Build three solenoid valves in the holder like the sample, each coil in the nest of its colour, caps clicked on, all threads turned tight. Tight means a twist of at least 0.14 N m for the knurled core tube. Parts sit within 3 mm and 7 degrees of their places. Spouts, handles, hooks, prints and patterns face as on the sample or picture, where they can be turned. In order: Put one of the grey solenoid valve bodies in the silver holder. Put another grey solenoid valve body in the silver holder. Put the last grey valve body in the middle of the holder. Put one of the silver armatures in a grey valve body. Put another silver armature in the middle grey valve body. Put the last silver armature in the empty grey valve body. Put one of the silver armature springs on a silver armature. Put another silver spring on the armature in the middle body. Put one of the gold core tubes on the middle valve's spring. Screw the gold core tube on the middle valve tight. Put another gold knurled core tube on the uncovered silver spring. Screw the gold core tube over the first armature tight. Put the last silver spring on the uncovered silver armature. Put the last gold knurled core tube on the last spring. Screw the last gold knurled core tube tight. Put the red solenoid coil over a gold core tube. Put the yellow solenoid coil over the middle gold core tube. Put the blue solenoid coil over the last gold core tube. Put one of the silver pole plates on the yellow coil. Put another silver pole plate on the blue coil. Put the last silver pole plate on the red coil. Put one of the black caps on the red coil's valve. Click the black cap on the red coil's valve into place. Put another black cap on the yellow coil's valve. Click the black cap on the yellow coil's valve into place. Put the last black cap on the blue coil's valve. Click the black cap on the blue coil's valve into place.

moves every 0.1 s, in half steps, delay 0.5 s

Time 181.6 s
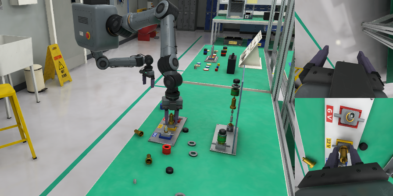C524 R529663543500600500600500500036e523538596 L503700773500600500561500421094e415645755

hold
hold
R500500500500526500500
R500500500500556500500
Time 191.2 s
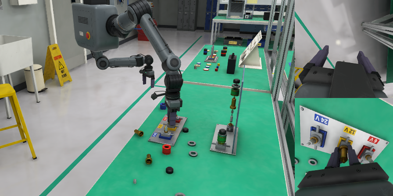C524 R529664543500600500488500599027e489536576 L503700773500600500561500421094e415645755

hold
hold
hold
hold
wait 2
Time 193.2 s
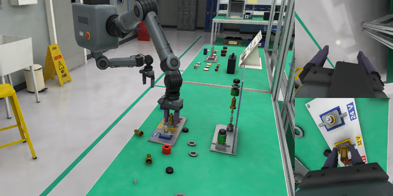C524 R529664543500600500409500541040e498533581 L503700773500600500561500421094e415645755

R498436499498500499500
R489440495494494499500
R476454493485490498500
R458472488477488495500
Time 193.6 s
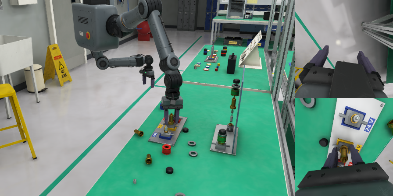C524 R528662543500600500401500486040e502531584 L503700773500600500561500421094e415645755

R447486484474484493500
R441494482472482492500
R439498481472482492500
R439500481470482491500
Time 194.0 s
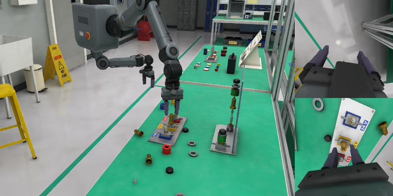C524 R528650542501600497401500484040e499521587 L503700773500600500561500421094e415645755

R441502482471482489500
R442506480472482488500
R443510482472482488500
R443516482473482486500
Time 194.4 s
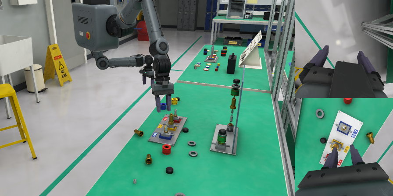C524 R517646539507597479404500472040e495513591 L503700773500600500561500421094e415645755

R447522484473484486500
R462520489481488488500
R481516493488492493500
R490516494490494494500e527546483
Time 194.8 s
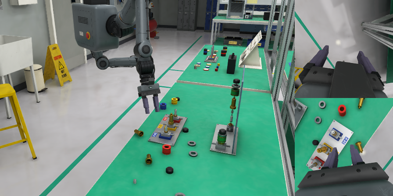C524 R504646535518590460409500459040e492513590 L503700773500600500561500421094e415645755

R493514496491494495500e570566494
R499512494491492495500e604590507
R490518496491492495500e606620511
R484526499490494494500e571630504
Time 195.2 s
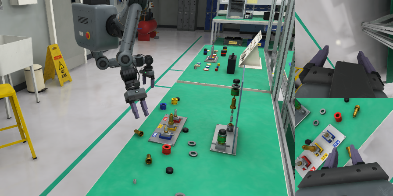C524 R493650532532579447414500449040e488522582 L503700773500600500561500421094e415645755

R486530501489494491500e533618499
R493524500493494493500e513584498
R500514500
R503506499497500498500
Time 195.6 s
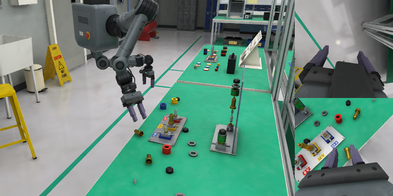C524 R491653531538574444417500444040e501536581 L503700773500600500561500421094e415645755

R503502499
R500502500500500500500
hold
hold
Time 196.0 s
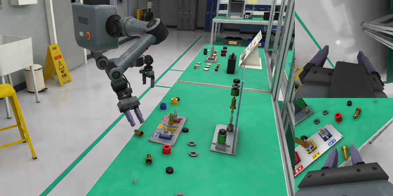C524 R488659531544568441420500440040e511559581 L503700774500600500561500421094e415645755

R500512500
R500526500
R499536502
R499538502
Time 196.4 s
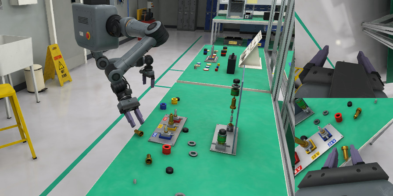C524 R489660531545567440420500440040e511561581 L503700773500600500561500421094e415645755

R500532500
R500522500
R500510500
hold
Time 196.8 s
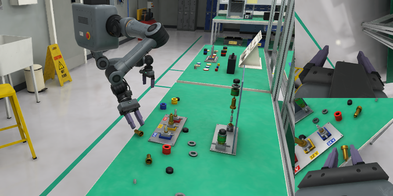C524 R489662530545567440420500440040e511564581 L503700773500600500561500421094e415645755

hold
R500500500500500500460
hold
hold
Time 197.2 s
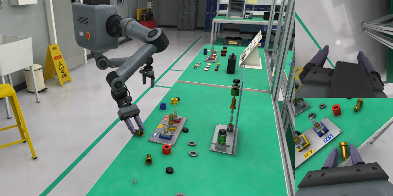C524 R489669531545567441420500440040e511570581 L503700773500600500561500421094e415645755

hold
hold
hold
hold
hold
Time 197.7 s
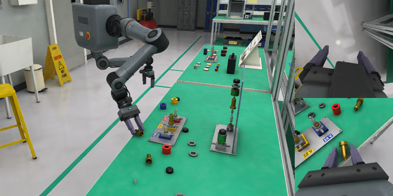C524 R489670531545567440420500440040e511570581 L503700773500600500561500421094e415645755

R500488500503500502500
R500474500507502504500
R503460499514502511500e501414503
R508452502525504517500e501384510
R512448507530506521500
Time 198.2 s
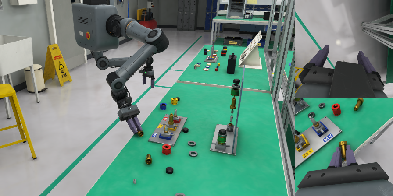C524 R489670531545567440420500440018e511570581 L503700773500600500561500421094e415645755

R516448512531506522500
R520452517531506522500
R526454518531506522500
R533460523533506523500
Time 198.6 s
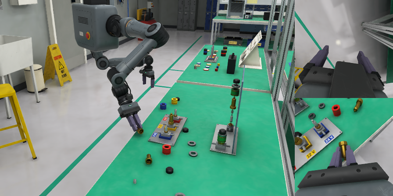C524 R489665531541572444419500441018e511560581 L503700774500600500561500421094e415645755

R536466525531506522500
R540472527532506520500
R542478531532506520500
R543484529532506520500
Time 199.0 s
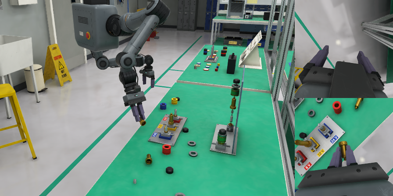C524 R492654533527588461417501444018e512534588 L503700773500600500561500421094e415645755

R545486530533506518500
R544490532533504518500
R544494532533504518500
R546496533533506518500
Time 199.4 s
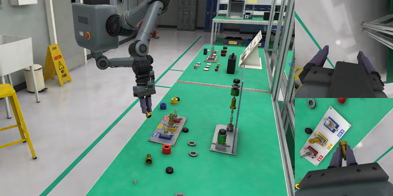C524 R500646539511598483414500448018e514522597 L503700773500600500561500421094e415645755

R546496533533506515500
R544498532533506515500
R544500532534506517500
R546502533534506517500
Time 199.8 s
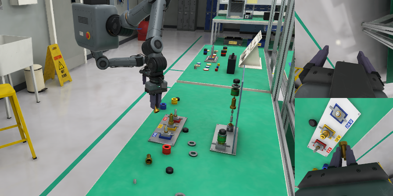C524 R510643545496600508412500452018e514521598 L503700773500600500561500421094e415645755

R546502533534506517500
R544504532534506517500
R540508530534506514500
R535510526529504511500
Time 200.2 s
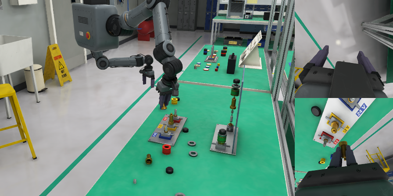C524 R520642552484593533410500456018e511527592 L503700773500600500561500421094e415645755

R527512521521502508500
R516514512513502506500
R506512506
R500506500502500501500
